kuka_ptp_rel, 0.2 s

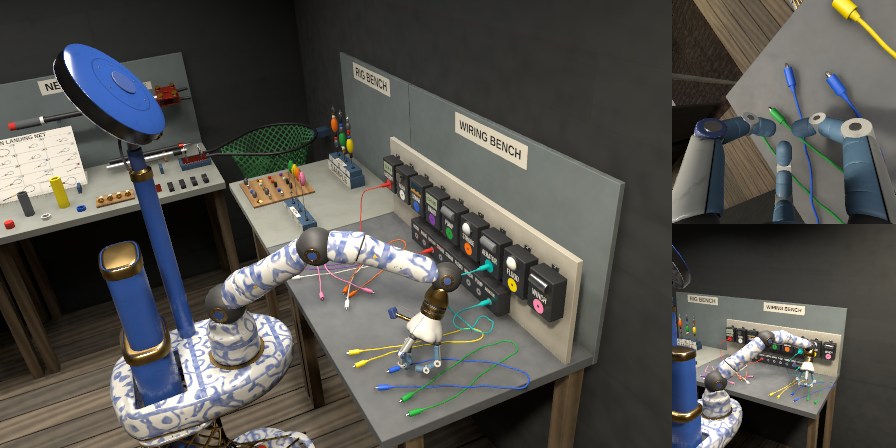R joints 33 50 0 62 -21 91 -47, 436 -351 890, -49 -11 -87, 82 28 -49, 20, tips 0 -18 133, 16 9 132, -16 9 133. Torso joints 439. Base. Camera -45 -1334 1930, 28 83 -49, 92 -37 -10

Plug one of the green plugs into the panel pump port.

PTP_REL {A1 0.44, A2 2.58, A3 -1.32, A4 -1.46, A5 -0.74, A6 -1.05, A7 1.71}
GRIP(20.2)
